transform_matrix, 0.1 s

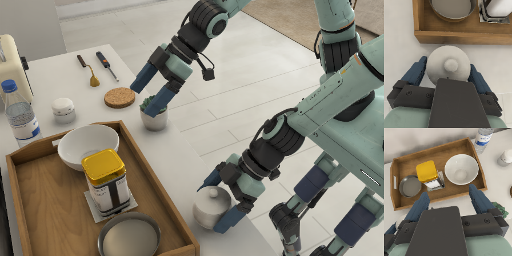R 527 -200 211, 71 -5 -71, -7 -100 0, 94. L 475 24 38, 63 -11 -77, -18 -98 0, 94. Camera 740 427 655, -37 -68 -63, -88 47 0
right matrix: 0.705 -0.069 0.706 0.527 -0.048 -0.998 -0.049 -0.200 0.707 0.001 -0.707 0.211; gripper: 0.094
left matrix: 0.754 -0.176 0.632 0.475 -0.135 -0.984 -0.113 0.024 0.643 0.000 -0.766 0.038; gripper: 0.094

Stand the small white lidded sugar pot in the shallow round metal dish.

left matrix: 0.754 -0.176 0.632 0.474 -0.135 -0.984 -0.113 0.024 0.642 0.000 -0.766 0.038; gripper: 0.054
